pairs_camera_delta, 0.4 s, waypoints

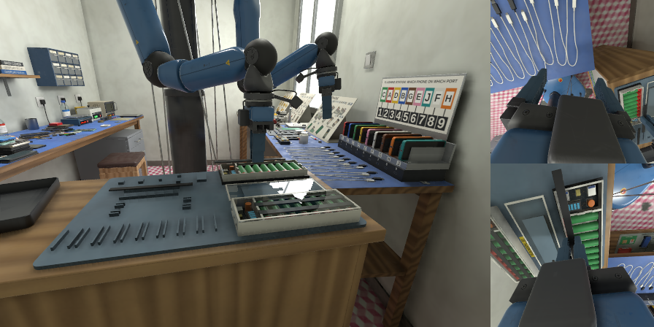R 29 -18 561, -1 94 33, -20 -33 92, 11. L 289 -174 791, 11 96 25, -33 27 -91, 94. Base. Camera 1102, 1 -94 -33

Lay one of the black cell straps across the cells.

R: position x=+55 y=+4 z=+27 rotation rx=-0.3 ry=-0.3 rz=-0.6 grip=-11 | L: position x=+0 y=+0 z=+0 rotation rx=+0.2 ry=+0.1 rz=+0.0 | base forward=+0 left=+0 turn_left=+0.0
